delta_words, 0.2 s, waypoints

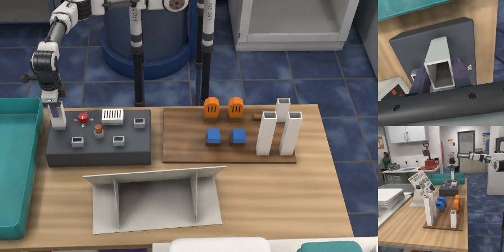R -415 1365 1234, 0 100 0, -5 0 100, 31. Base. Camera 1541, 2 76 65, 100 -3 0

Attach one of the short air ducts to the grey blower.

R down 5 tipaway 0 close 31 B500500500
